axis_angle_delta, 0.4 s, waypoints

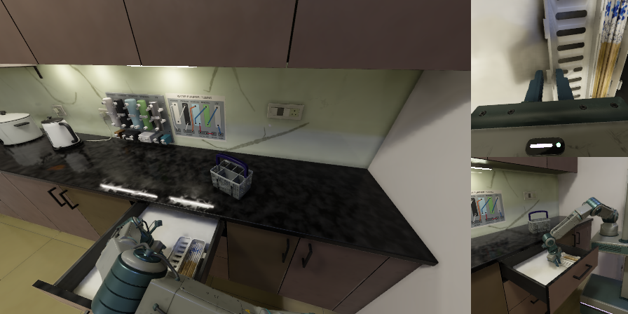R 318 490 716, -7 -37 -93, -16 -91 38, 19. Base. Camera 13 156 1469, 84 6 -54, 7 -100 0

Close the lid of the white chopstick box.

position: 0.0 0.0 -0.2; gripper: 1.5
base: 0.0 0.0 0.0
